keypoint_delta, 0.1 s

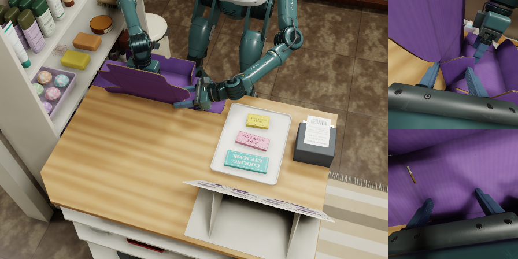R -232 1217 1070, 0 100 -1, 95 0 -30, 89. L -107 1188 977, -94 32 11, 11 0 99, 54. Base. Camera 2051, -4 82 58, 100 4 0

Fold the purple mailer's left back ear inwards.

R499520500497500503505500501 L492505499495496466503496533 B500500500
